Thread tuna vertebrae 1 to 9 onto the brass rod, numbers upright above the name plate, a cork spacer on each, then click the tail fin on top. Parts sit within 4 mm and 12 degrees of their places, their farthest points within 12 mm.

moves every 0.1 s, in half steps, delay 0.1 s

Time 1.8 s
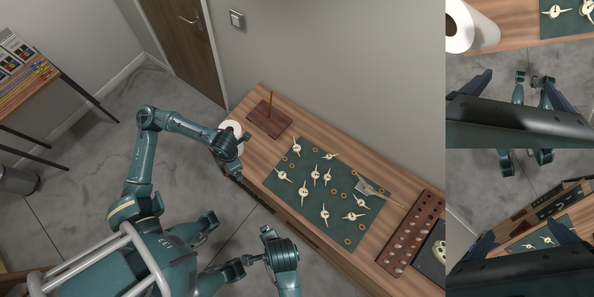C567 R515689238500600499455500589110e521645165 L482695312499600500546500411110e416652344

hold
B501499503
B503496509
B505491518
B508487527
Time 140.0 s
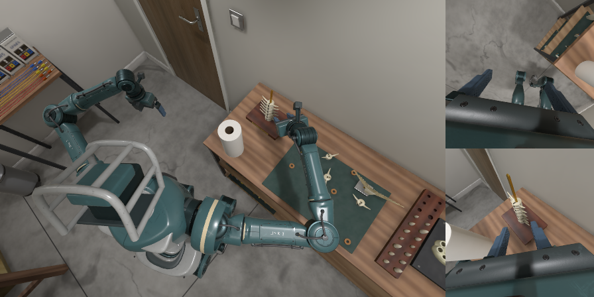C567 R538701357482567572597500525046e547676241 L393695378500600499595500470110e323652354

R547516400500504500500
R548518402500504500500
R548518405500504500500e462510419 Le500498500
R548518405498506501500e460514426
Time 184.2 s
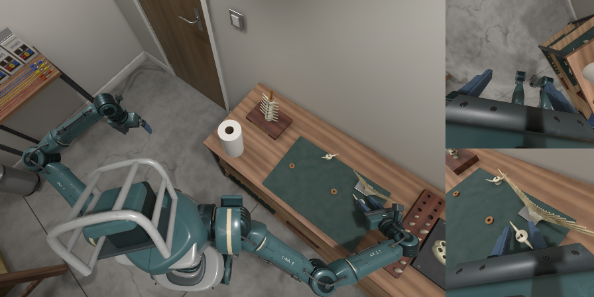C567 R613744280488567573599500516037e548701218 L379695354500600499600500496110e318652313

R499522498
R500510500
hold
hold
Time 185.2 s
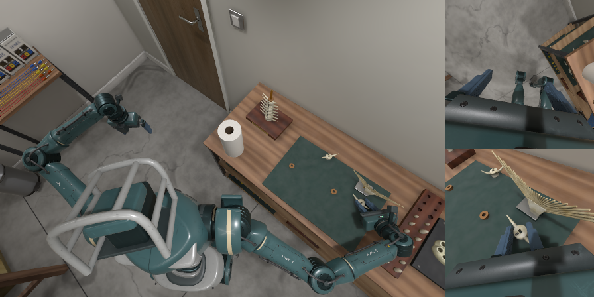C567 R613748280488567573599500516028e548703219 L379695354500600499600500496110e318652313

hold
R500498500
R498486501
R498470504e499496496
R489452515
R476438532
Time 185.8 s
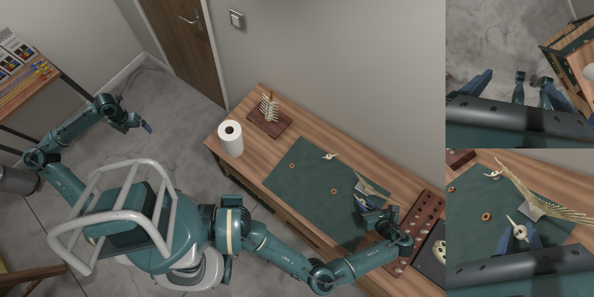C567 R613744281488567573599500516028e548701217 L379695354500600499600500496110e318652313

R461438552500498500500
R450444568501496502500
R444448574e499492496
R444448574e503494500
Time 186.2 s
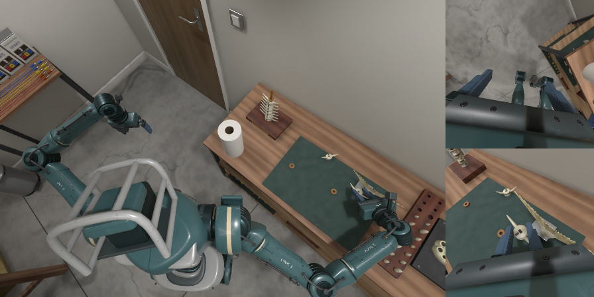C567 R604731293487568573599500517028e547698214 L379695354500600499600500496110e318652313

R444448574500498500500e508488504
R444450574500496500500e513484511
R446448575e517482517
R446448575501498502500e521480522
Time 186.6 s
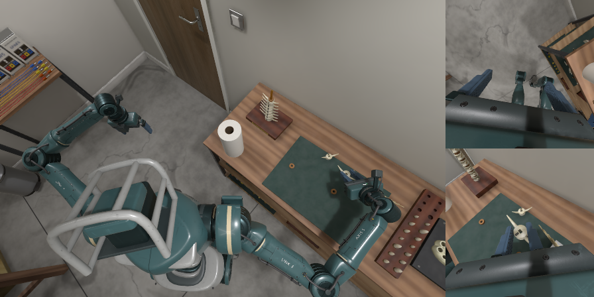C567 R592719309486568572598500519028e549695217 L379695354500600499600500496110e318652313

R444450574e522480528
R444452574500498500500e524480534
R446452575502496499500
R444452577
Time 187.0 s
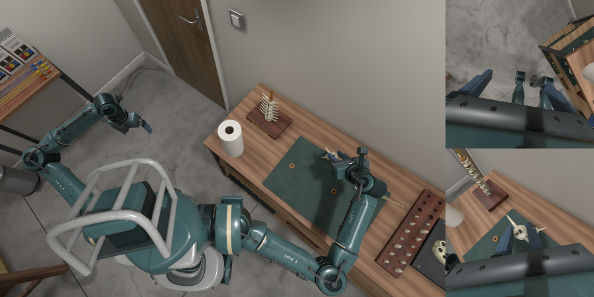C567 R580708326485568572598500520028e555690224 L379695354500600499600500496110e318652313

R444454577501498502500
R443456575
R443456575500498500500
R444456577500496500500
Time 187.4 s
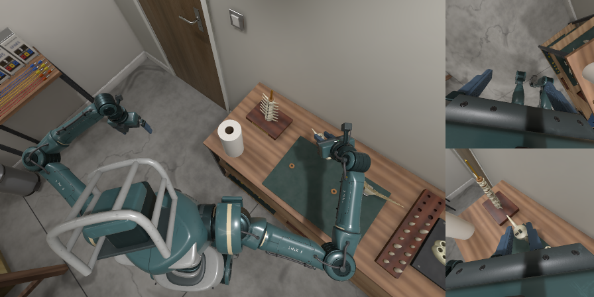C567 R567698343484568572598500521028e561683236 L379695354500600499600500496110e318652313

R442458578
R442460578500498500500
R442460578
R444460579500498500500
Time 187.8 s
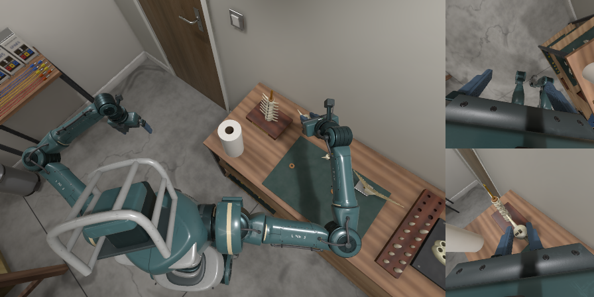C567 R554689360483568571597500523028e564677253 L379695354500600499600500496110e318652313

R442460578
R442462578502498499500
R444462579502498499500e486464584
R444464579500498500500
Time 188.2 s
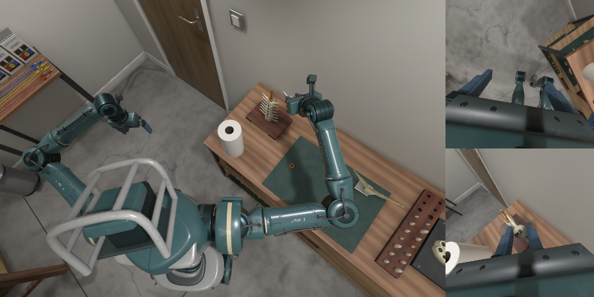C567 R542681378482568571597500525028e562670273 L379695354500600499600500496110e318652313

R444466577
R446480573500498500500
R459510553
R478540531
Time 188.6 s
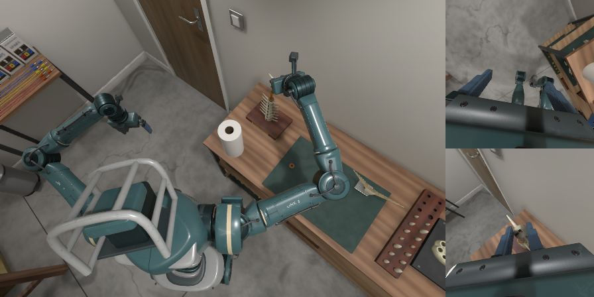C567 R530675395480568570596500526028e556664289 L378695354500600499600500496110e318652313

R492544513
R498536504
R499520498
hold
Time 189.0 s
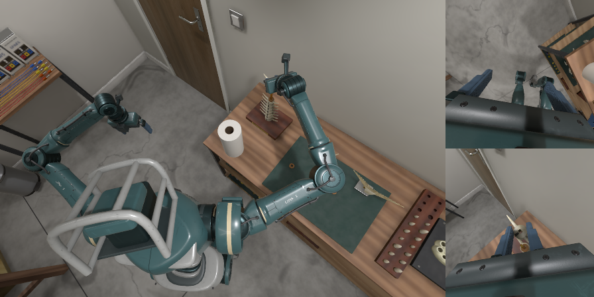C567 R528684397481568571597500526028e557666289 L379695354500600499600500496110e318652313

hold
hold
hold
R501500492
R501502480
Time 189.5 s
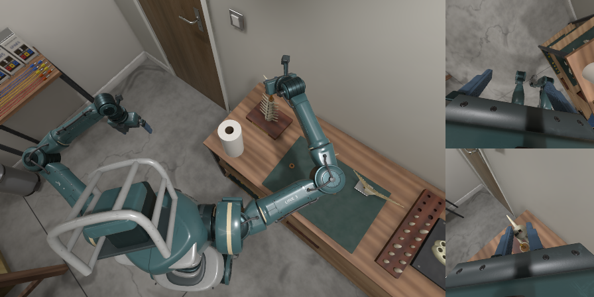C567 R528684396481568571597500526028e557667288 L378695354500600499600500496110e318652313

R500504473
R500508473
R501510480501500502500
R500512490
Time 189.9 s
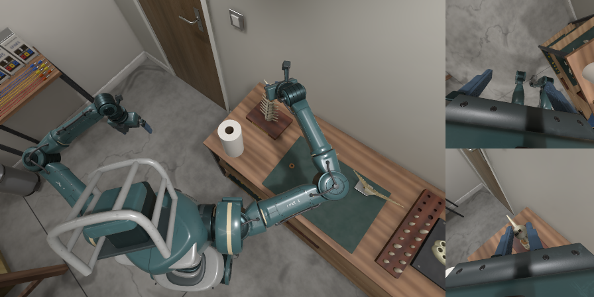C567 R528686391481567571597500526028e559668283 L379695354500600499600500496110e318652313

R500514497
R500514500
R501520502
R500536500
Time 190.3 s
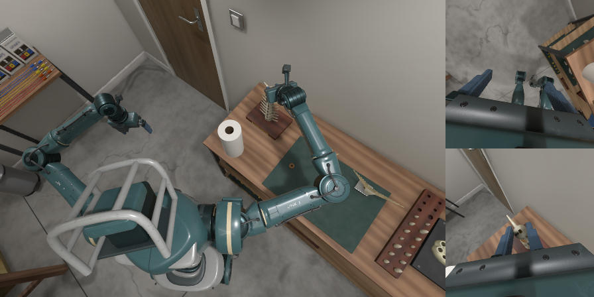C567 R528689391480567571597501526028e560669282 L378695354500600499600500496110e318652313

R500546500
R500554500
R500550500
R500534500
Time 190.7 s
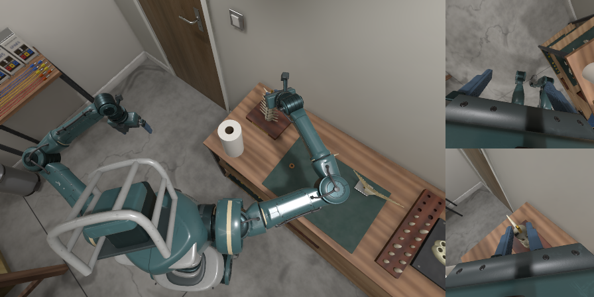C567 R528700391480567571597501526028e560672281 L379695354500600499600500496110e318652313

R500518500
hold
R499504498
hold
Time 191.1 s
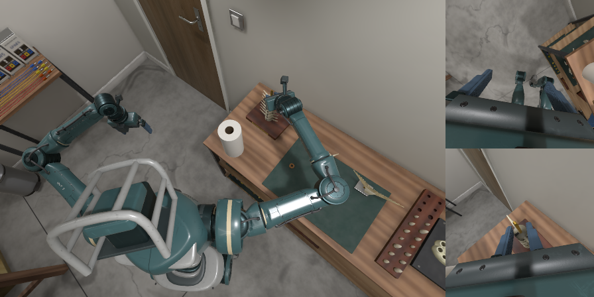C567 R528702391481567572597500526028e560673281 L378695354500600499600500496110e318652313

R500504500
hold
hold
R500504500500500500514
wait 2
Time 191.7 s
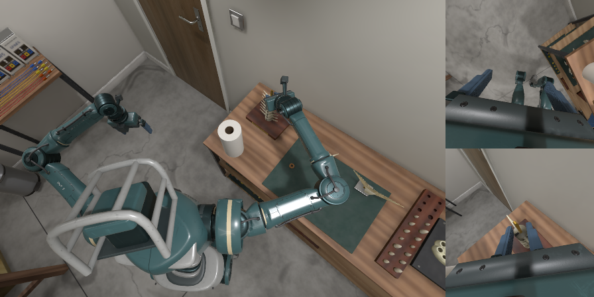C567 R528702391481567572597500526034e560673280 L379695354500600499600500496110e318652313

hold
R499492498
R500478497
R506462484
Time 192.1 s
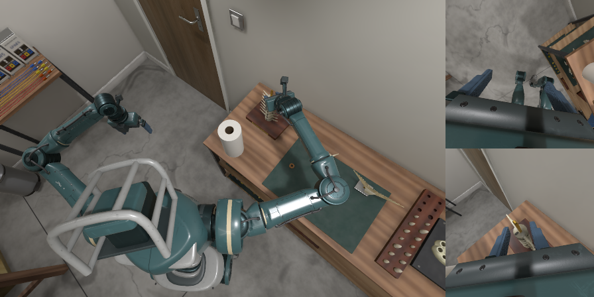C567 R528701391480567572597500526042e560673280 L379695354500600499600500496110e318652313

R511448463
R518450438
R526466415499498498500
R536486406499496498500
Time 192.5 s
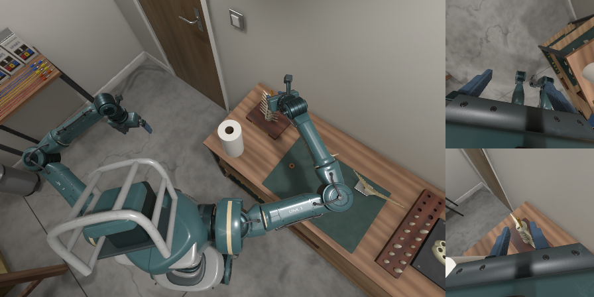C567 R531691380481567572597500526042e563673269 L378695354500600499600500496110e318652313

R546504406500494500500
R554520410500492500500
R560530416500492500500
R560534418498490501500e486528414
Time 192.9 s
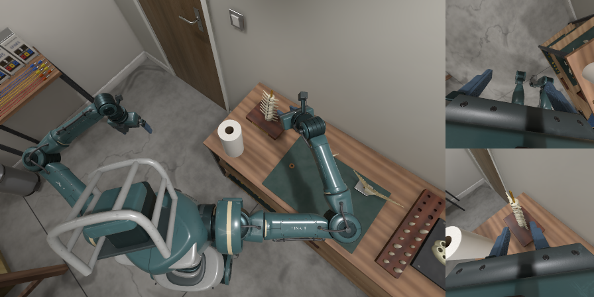C567 R541693360478567571595499531042e563678248 L379695354500600499600500496110e318652313

R560536418498490501500
R559538421500490500500
R559544421499492498500
R558546422499492498500
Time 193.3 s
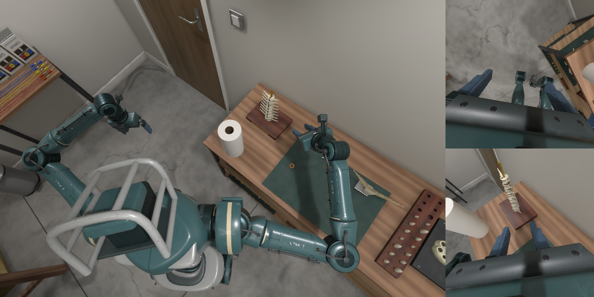C567 R555701342472567569593500538042e559684231 L379695354500600499600500496110e318652313

R558548422500492500500e474530450
R556554423500490500500
R554558427499490498500
R552560429499492498500
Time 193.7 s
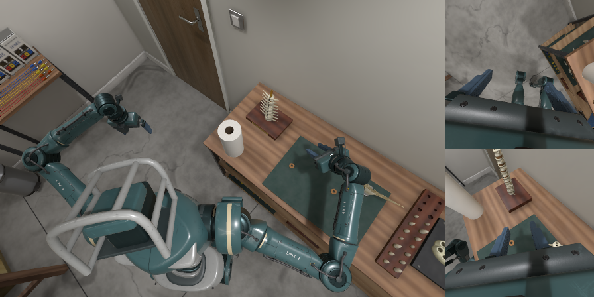C567 R567712325467567567590500544042e553689221 L379695354500600499600500496110e318652313

R552562429500492500500
R553564430500492500500e486518483
R552566431499492498500e489522491
R550564432499492498500
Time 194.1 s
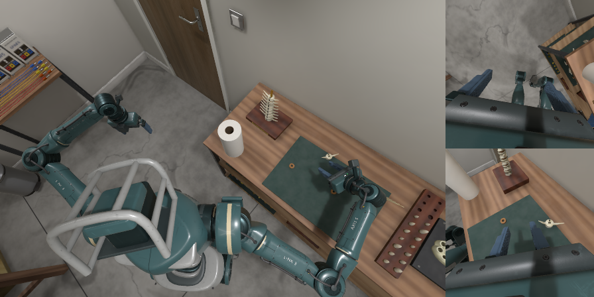C567 R578726309463567565587500549042e550693216 L379695354500600499600500496110e318652313

R548560436499492498500
R541550447499494498500
R526534464
R515518480
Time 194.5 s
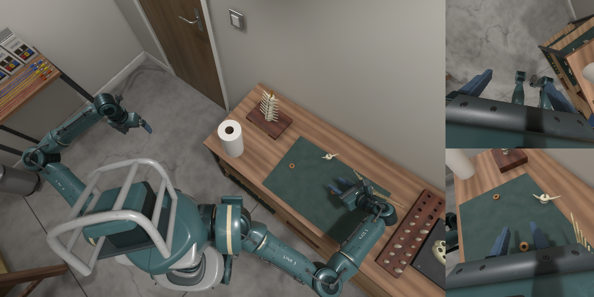C567 R588738296460567563584500554042e550695217 L379695354500600499600500496110e318652313

hold
hold
hold
R500500500
